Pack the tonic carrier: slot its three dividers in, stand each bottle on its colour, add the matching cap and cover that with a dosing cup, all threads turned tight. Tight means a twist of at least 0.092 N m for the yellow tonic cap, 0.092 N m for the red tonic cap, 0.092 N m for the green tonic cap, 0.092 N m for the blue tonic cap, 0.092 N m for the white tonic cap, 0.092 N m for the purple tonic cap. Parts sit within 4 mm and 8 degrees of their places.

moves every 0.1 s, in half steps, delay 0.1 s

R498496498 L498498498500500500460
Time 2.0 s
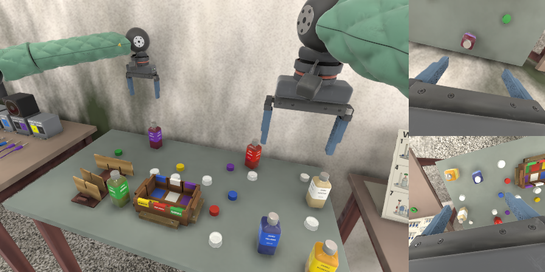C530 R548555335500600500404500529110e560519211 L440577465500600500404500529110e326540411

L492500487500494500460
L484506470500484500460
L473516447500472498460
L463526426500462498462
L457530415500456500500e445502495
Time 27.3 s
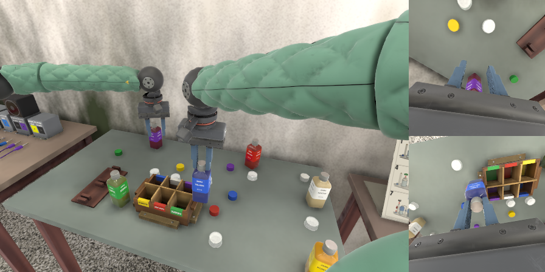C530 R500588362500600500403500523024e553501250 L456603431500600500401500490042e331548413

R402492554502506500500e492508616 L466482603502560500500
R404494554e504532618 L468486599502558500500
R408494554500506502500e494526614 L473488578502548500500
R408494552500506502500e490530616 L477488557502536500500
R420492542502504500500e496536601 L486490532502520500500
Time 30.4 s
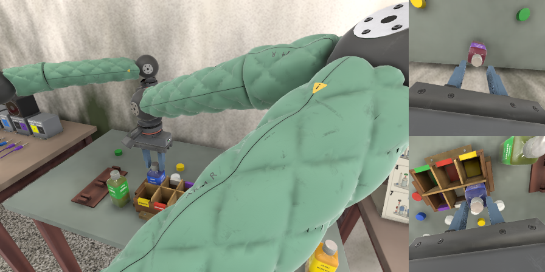C530 R465608383500600500405500530037e547508298 L447599460500600500410500544042e329552414

R498454498500500500506
R511438505500502500500
R530434512500506500500e508500485
R555456525500510500500e517514488
R577486535500514500500e520524496
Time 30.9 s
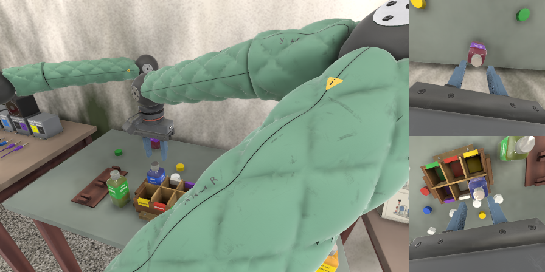C530 R468596384500600500405500532043e548506293 L447599459500600500410500544042e329552414

R590500543500518500500e520528502
R592502545500518498500e519528504
R596504545500518498500
R594502543502518498500
R592502543502518498500
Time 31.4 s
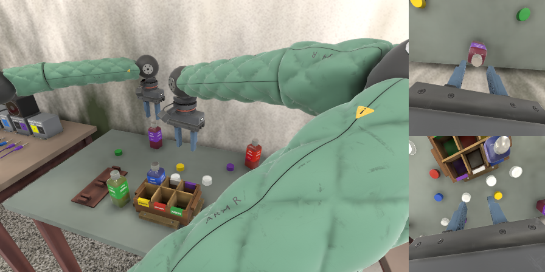C530 R492595396500600499411500546043e554512289 L447599460500600500410500544042e329552414

R594502543500518500500
R594504543500518500500
R596504545502518498500e509528525
R596502545502518498500
R594502543500518498500
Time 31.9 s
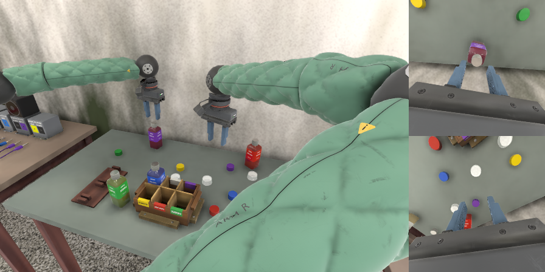C530 R518597408500600500420500560043e557517289 L447599460500600500410500544042e329552414

R592502543500518498500
R592502543502518498500
R590502541502516500500
R581502538502516500500
R566502530500512498500
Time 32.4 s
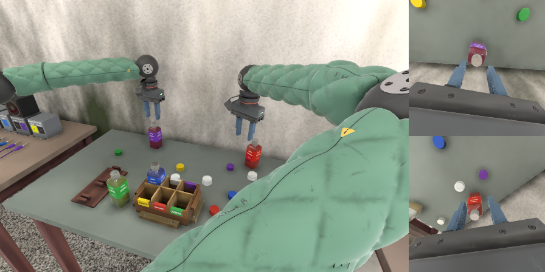C530 R543599420500600500431500573043e557521295 L447599460500600500410500544042e328552414

R545498521500508498500
R519496510
R502496502502502498500
hold
hold
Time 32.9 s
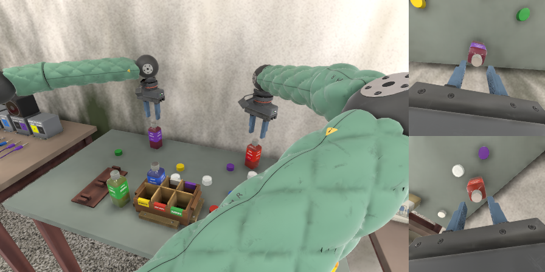C530 R554600425500600500437500577043e557523299 L447599459500600500410500544042e328552414

R498496498500500500500
hold
R498504498
R498520498
R498530496
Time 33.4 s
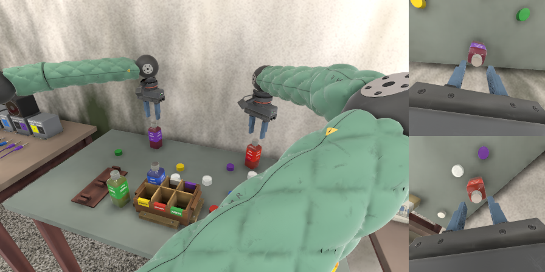C530 R554601425500600500437500577043e557523299 L447599459500600500410500544042e328552414

R498530498
R498524498
R498520498
R498512498
hold
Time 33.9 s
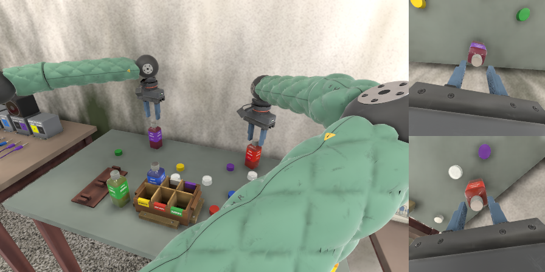C530 R554609425500600500437500577043e558526300 L447599459500600500410500544042e328552414

hold
R498496496500500500473
hold
R498496498
hold
hold
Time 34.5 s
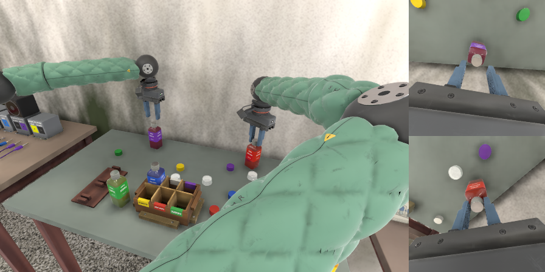C530 R554609425500600500437500577025e558526300 L447599459500600500410500544042e328552414

hold
R498492498500500500491
R496474497e498510514
R489456493502498500500
R471448479502494500500
R449450464500490500500
